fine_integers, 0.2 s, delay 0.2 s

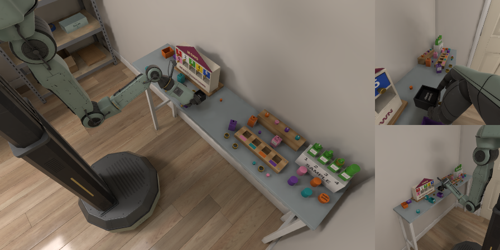R 580 -179 87, 55 1 -83, 2 -100 1, 27, tips 20 24 148, 20 87 150, 8 53 77, -14 51 68. Base. Camera 72 -767 1008, 34 44 -83, 77 -63 -2
57988,-17860,8677,-30059,-343,-9104,2709,1979,2389,14831,1950,8702,14964,826,5314,7659,-1386,5113,6817,0,0,0

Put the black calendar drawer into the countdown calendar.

59801,-8239,10954,-29995,-399,-9061,1199,2076,3831,14584,2155,7203,14670,827,5275,7678,-1383,5081,6841,-3,0,-2
